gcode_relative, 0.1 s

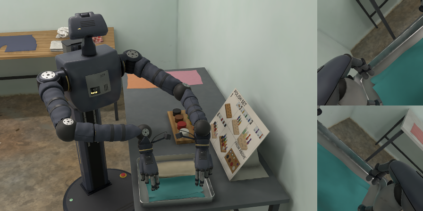R 613 -20 69, -4 2 -100, 92 -38 -5, 50, tips 15 14 124, 24 79 125, 6 79 125, -10 41 66, -21 40 60. L 712 153 71, -4 2 -100, -80 59 4, 50, tips 15 -14 125, 24 -79 126, 6 -79 125, -10 -40 66, -21 -39 59. Base. Camera 1492 -609 1070, -70 50 -50, 58 81 -1

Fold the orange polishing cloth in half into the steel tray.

T1 G91 G1 X-2.2 Y-5.6 Z4.6 A-0.1 B-0.2 C1.0 S50.2
T2 G91 G1 X-4.9 Y-3.8 Z4.4 A-0.1 B-0.2 C1.0 S49.6
